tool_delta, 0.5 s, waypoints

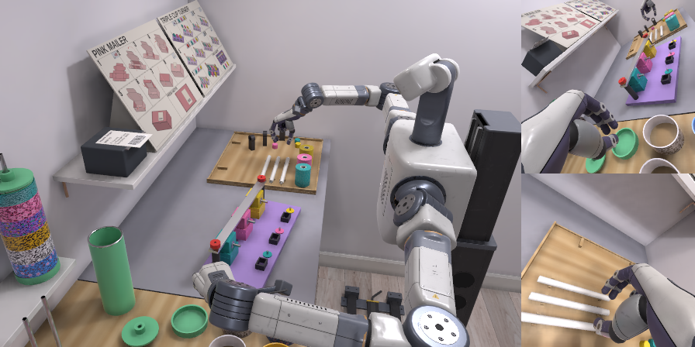R 94 721 1508, -1 100 0, -89 0 46, 37, tips 15 20 124, 24 73 125, 6 72 125, -10 40 66, -22 39 59. L -79 689 662, -12 94 32, 31 34 -89, 5, tips 15 -37 124, 24 -57 125, 6 -56 126, -10 -40 66, -22 -39 60. Base. Camera 861, 1 50 87, 100 -1 0

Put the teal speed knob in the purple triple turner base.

R309528510500499516499t500500500i500501500m500500500r500500499l500500500 L500500500500500500500t500500500i500500500m500500500r500500500l500500500 B500500500
